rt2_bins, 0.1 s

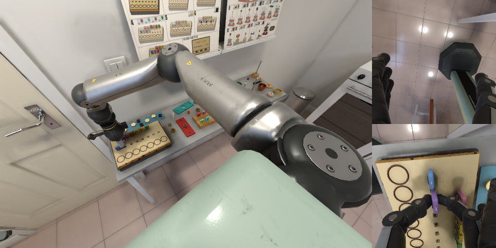R 579 -11 88, 6 -1 -100, 99 -12 6, 1, tips 0 -10 144, 23 89 140, 0 9 146, -23 79 145. L 368 366 260, 0 0 -100, 0 -100 0, 126, tips 0 76 145, 23 -74 147, 0 -74 147, -23 -74 147. Base. Head -37 51. Camera 116 -44 660, 50 -39 -77, -61 -80 0

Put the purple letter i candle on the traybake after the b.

0 128 128 125 128 128 128 255 128 126 130 128 128 128 128 131 131 128 128 128 128 128 128 128 128 128 0 128 128 128 128 128 128 128 128 128 128 128 128 128 128 128 128 128
